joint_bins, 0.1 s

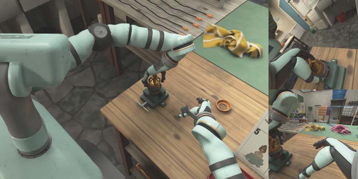R joints 46 56 -40 121 60 -59 104, 507 -90 129, 5 70 -71, 100 -6 0, 81, tips 13 -10 103, 18 89 104, 3 90 105. L joints 104 21 -105 48 -109 138 -42, 523 98 109, 0 -1 -100, 85 -52 0, 51, tips 13 -7 104, 18 -71 105, 3 -71 105. Torso joints 230. Base. Camera 62 -325 839, 40 48 -78, 72 -69 -6

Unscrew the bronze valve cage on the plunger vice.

128 128 128 128 128 128 128 255 128 128 128 128 128 128 128 128 128 133 131 127 148 119 115 113 161 128 128 128 128 128 128 128 128 128 128 128 128 128
